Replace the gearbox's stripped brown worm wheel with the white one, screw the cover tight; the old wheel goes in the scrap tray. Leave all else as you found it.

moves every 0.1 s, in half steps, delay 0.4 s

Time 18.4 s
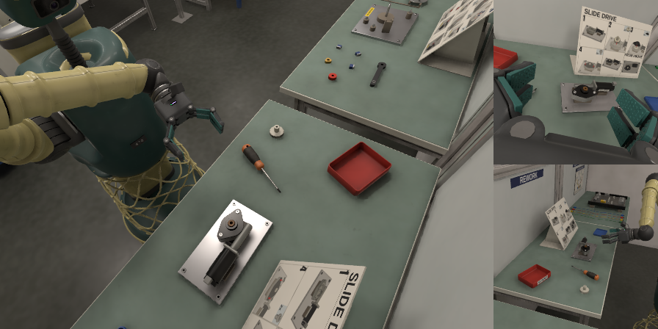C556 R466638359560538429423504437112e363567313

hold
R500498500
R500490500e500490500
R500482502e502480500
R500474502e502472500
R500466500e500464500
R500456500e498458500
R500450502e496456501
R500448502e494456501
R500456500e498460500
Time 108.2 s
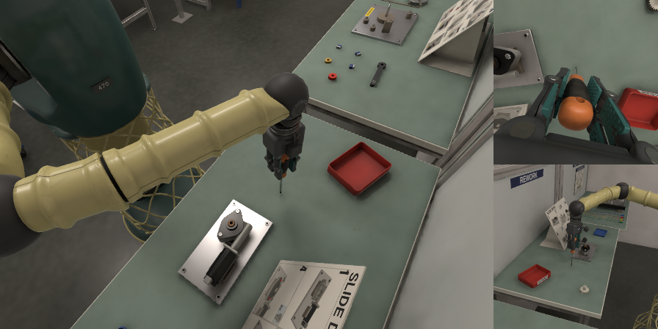C556 R514654350500600500586500551031e409588291

R465534561e508522503
R468542557
R468546553
R471548550
R474554546
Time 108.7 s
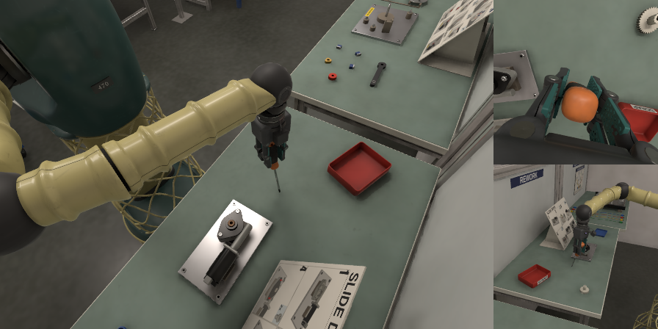C556 R506658364500600500586500551031e410589292

R477560541
R480562533
R483560526
R489552518e505536505
R494542511
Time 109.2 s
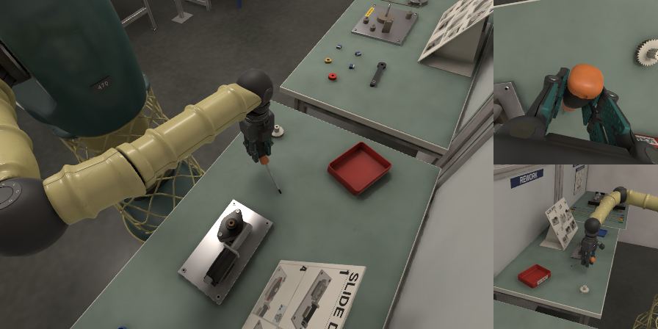C556 R498673377500600500586500551031e413596294

R497530506
R500514502
R500506502
hold
R500500500
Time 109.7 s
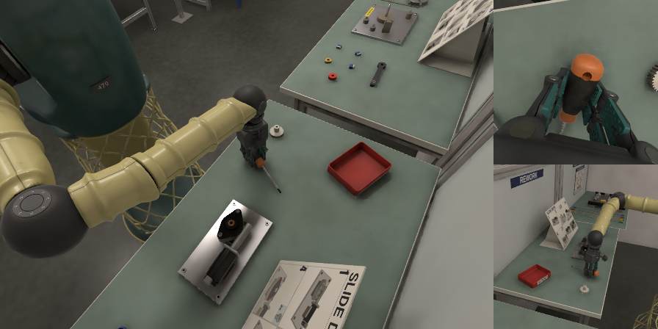C556 R496686381500600500586500551031e415604295

hold
R500498500500500500510
R500500500500500500505
hold
hold
hold
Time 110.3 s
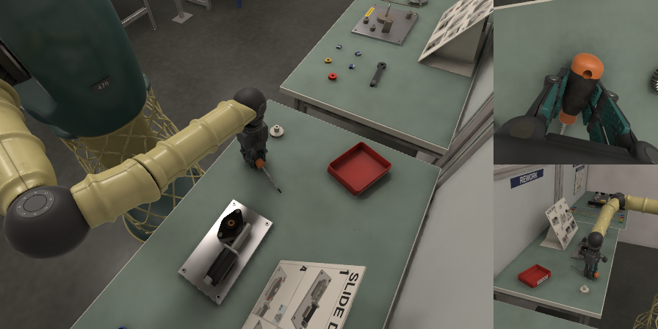C556 R496687381500600500586500551031e415604296

hold
R500498500500500500512
R500492500
R500484500
R500464500500502500500
R499444496500506498500
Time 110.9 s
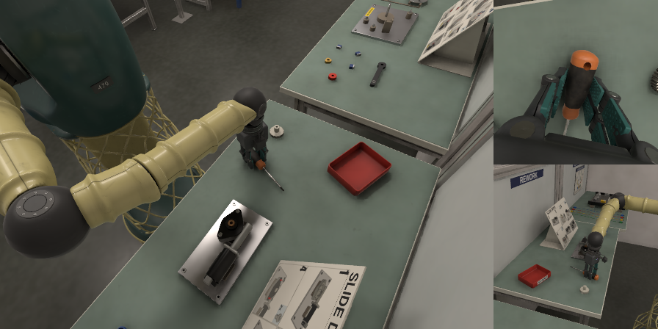C556 R496687381500600500586500551036e415604295

R496434485501520494500e479468482
R492434474504534490500
R490438462504546487500
R489448456505554483503
R490452454509558481500e438490459
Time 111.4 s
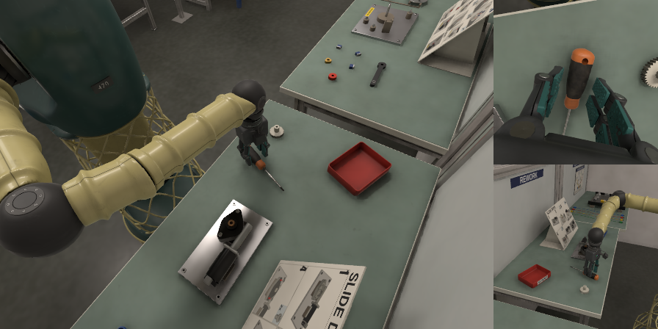C556 R495678380501600500588499547048e412598293

R488456451511558482507e436498460
R487468445513556484500e432502460
R486482441513556484505e428512459
R484492438517558483500
R485500436519556483505
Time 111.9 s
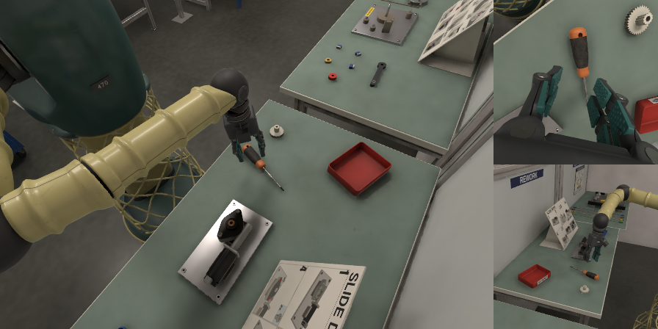C556 R493662369517599502599483500054e396593282

R483502434519554483500
R483502434521554483506
R483500434525552484500e413544473
R485500434525552482505
R485502434527552482500
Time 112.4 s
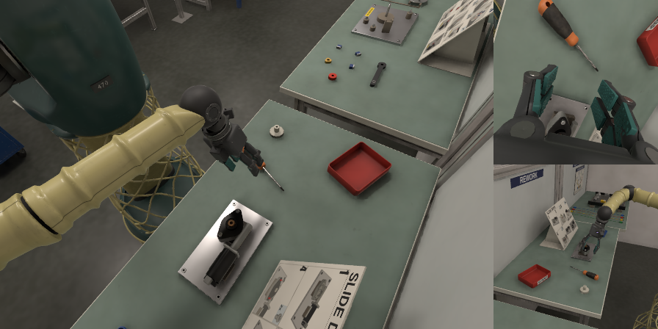C556 R489659352534594503580473446067e375598272

R485500434529550483500
R484502438529546485500e417542488
R486500443529542485500e430542496
R489502456522532490500
R495500473514520492503
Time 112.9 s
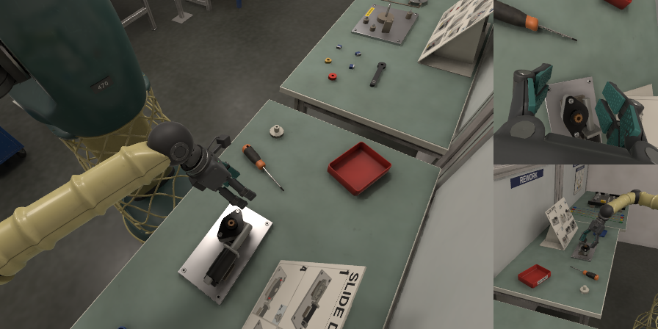C556 R484659333550586504537483409078e352608265

R497502491
R500500498500502498500
hold
hold
hold
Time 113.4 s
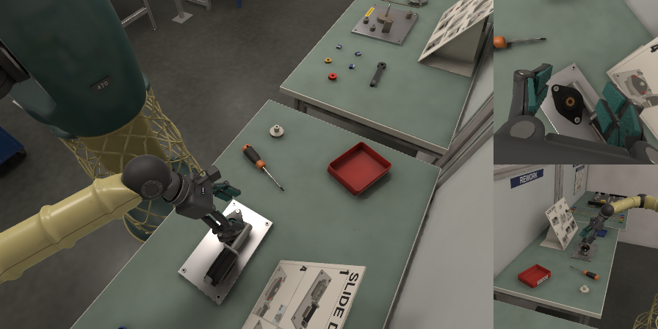C556 R481659321560580505507500400080e339615264

hold
hold
hold
R502500502
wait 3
R500508500500500500471
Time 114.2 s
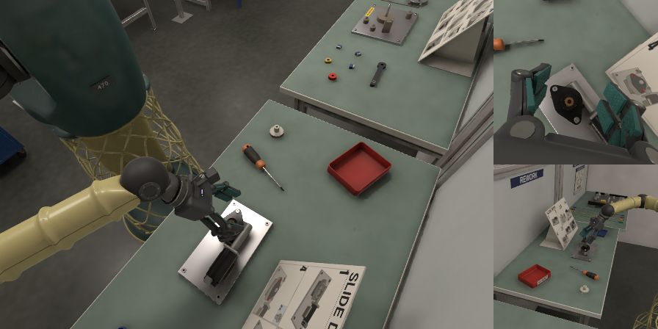C556 R482659321561579504507500400081e339615265

R500518500500500500462
R498528500
R498536498500500500478
R500538498
R500532500e501522504
R500522502
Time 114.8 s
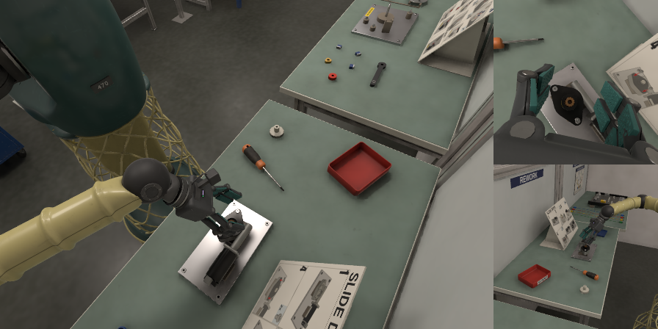C556 R482662321561579504507500400050e339617265

R500514500
R500506500
hold
hold
R500498500500500500460
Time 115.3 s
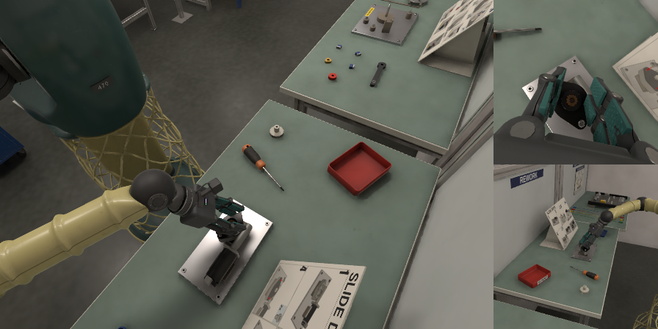C556 R481670320561580504507500400041e338621265

hold
hold
hold
hold
hold
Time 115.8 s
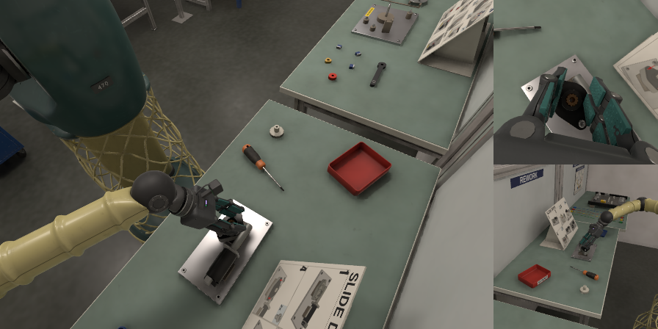C556 R481671320561579504507500400031e338621265

hold
R502496502
R502492502
R500490500
R500490500
R500490500
R500492502
R500492502
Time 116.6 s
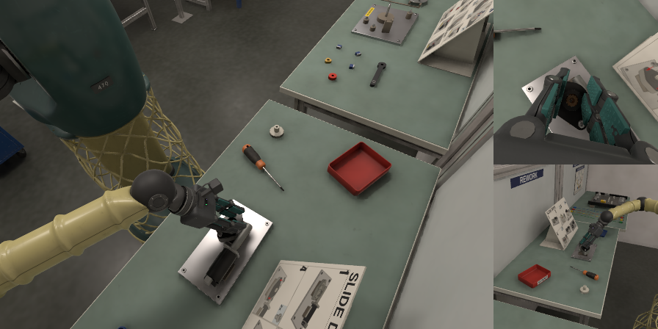C556 R481669320561579504507500400030e338620265

R500494500
hold
hold
hold
R498494502
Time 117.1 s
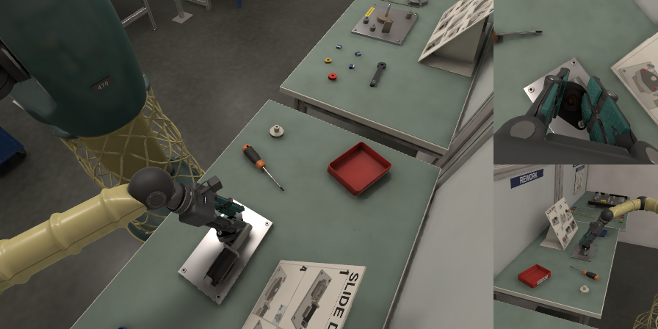C556 R481667320561579504507500400030e338619265

R494486501
R479480494500494500500
R462478487500488502500
R439486475500482502500e425488497
R424498460502478502500
R416510447502476500500
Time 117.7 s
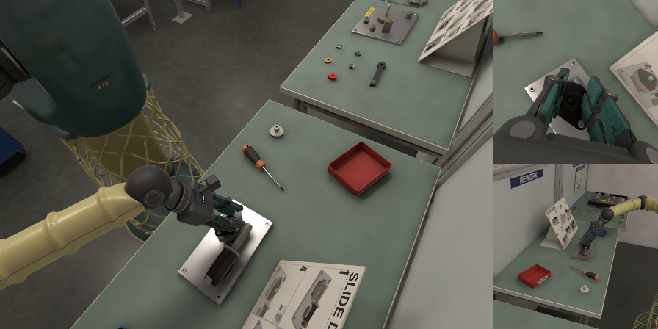C556 R479665320560579505508500400030e336617265

R419518441500474500500
R427530441500474500500e408502514
R441538443502476500500e426514516
R458546452502482500500e451514512
R474550465500486500500
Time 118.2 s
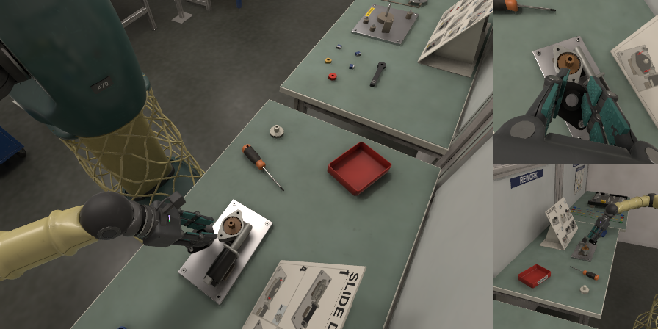C556 R459665308558580517529500404030e310613265

R487546481
R495536493
R498522500
R500510500
hold
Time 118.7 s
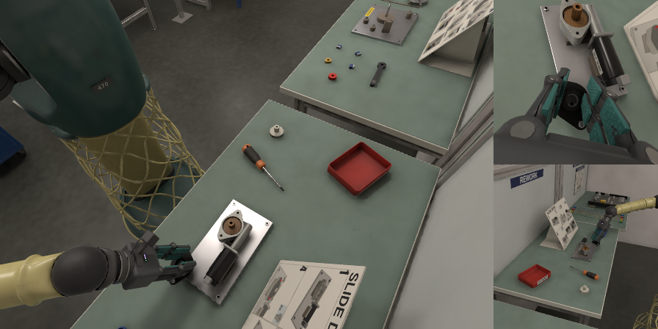C556 R449677296555579527543501410030e298617268

hold
R502500502500500500516
hold
hold
hold
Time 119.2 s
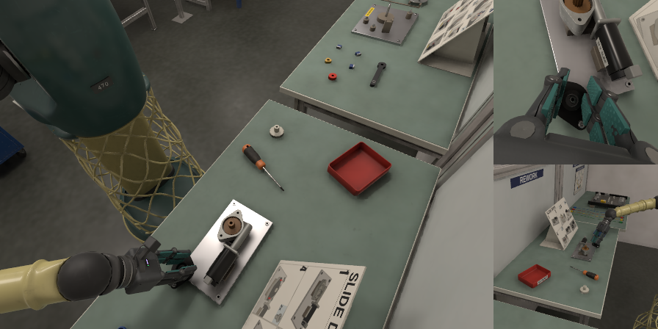C556 R448681296555580526543500410030e298618268

R500498500
R500488500
R502476502
R507460507500504500500
R516446513500510502500
R534442524499522504500e536482490
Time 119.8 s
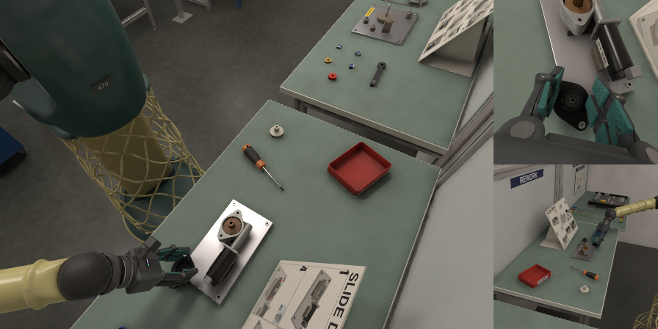C556 R448680296555580526543501410047e298617268

R552446538497532504500e555492487
R567460548497540504500
R576474554500546502503
R580488556500548500500
R578498556498546498500e618520496
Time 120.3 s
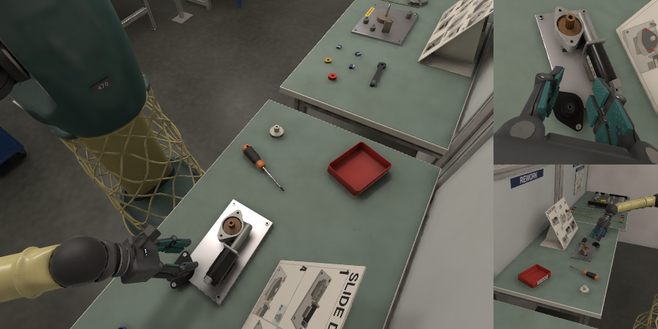C556 R454668300556580519531501405047e306613266

R568506550498544498500e615532504
R556510540499540496500e598532509
R538510527499530496500
R520510516498520498500
R507506507
